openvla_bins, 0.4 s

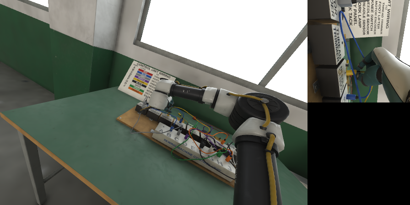R 97 55 645, 50 63 59, -6 -65 76, 0, tips 8 44 122, 15 59 127, 6 45 62, -10 43 56, -22 42 51. Base. Head -52 10. Camera 374, 33 -85 -40

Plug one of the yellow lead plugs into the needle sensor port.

132 118 125 128 128 128 0 127 122 131 127 134 131 128 128 130 128 127 130 128 128 128 128 128 128 128 128
